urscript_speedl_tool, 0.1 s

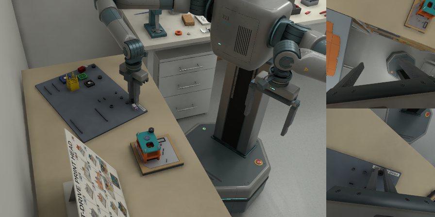R -89 1015 1223, 0 100 0, 77 1 -64, 19. L 374 792 859, 0 100 0, -74 0 67, 128. Base. Camera 1043, 3 66 75, 100 -4 0

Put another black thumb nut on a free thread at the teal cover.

speedl(in_tool([-0.047, 0.048, -0.192, 0.00, -0.01, -0.61]), a=5) # right
rq_move(254) # right
speedl(in_tool([0.000, 0.000, 0.000, 0.00, 0.00, 0.00]), a=5) # left
rq_move(0) # left
set_base([0.000, 0.000, 0.00])
